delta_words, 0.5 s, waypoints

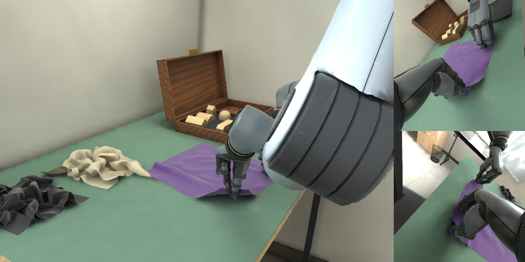R 243 428 882, 0 100 -1, -57 -1 -82, 46, tips 17 15 124, 26 78 125, 6 78 124, -13 40 67. L 104 398 719, 0 100 6, 22 5 -97, 0, tips 16 -38 125, 24 -51 125, 6 -50 126, -14 -43 56. Base. Camera 1224, 1 34 94, 100 -4 0

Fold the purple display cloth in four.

R right 1 down 1 tipaway 0 close 25t500507500i500490500m500490500r500500500 L right 0 open 1t505465484i498517492m500516490r500501501 B500500500
